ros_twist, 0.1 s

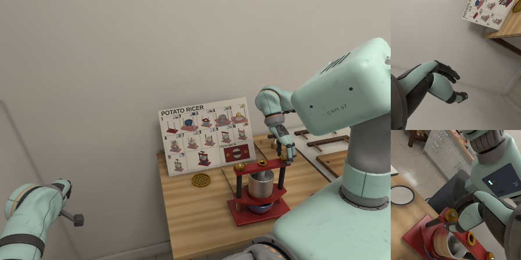R 349 -210 225, 0 0 -100, -96 27 0, 34, tips 13 16 105, 18 62 105, 3 63 105. L 522 443 270, 40 17 -90, -84 47 -28, 34, tips 12 -16 104, 18 -63 105, 4 -63 105. Base. Camera -83 376 745, 75 -44 -50, -54 -84 -7

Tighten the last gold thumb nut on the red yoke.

right_twist: {linear: {x: -0.004, y: -0.004, z: 0.005}, angular: {x: 0.00, y: 0.00, z: 0.00}}
right_gripper: {position: 0.034}
right_thumb: {thumb_x: 0.000, thumb_y: 0.000, thumb_z: 0.000}
right_index: {index_x: 0.000, index_y: 0.000, index_z: 0.000}
right_middle: {middle_x: 0.000, middle_y: 0.000, middle_z: 0.000}
left_twist: {linear: {x: -0.003, y: -0.002, z: 0.003}, angular: {x: 0.00, y: 0.00, z: 0.00}}
left_gripper: {position: 0.034}
left_thumb: {thumb_x: 0.000, thumb_y: 0.000, thumb_z: 0.000}
left_index: {index_x: 0.000, index_y: 0.000, index_z: 0.000}
left_middle: {middle_x: 0.000, middle_y: 0.000, middle_z: 0.000}
cmd_vel: {linear: {x: 0.000, y: 0.000}, angular: {z: 0.00}}
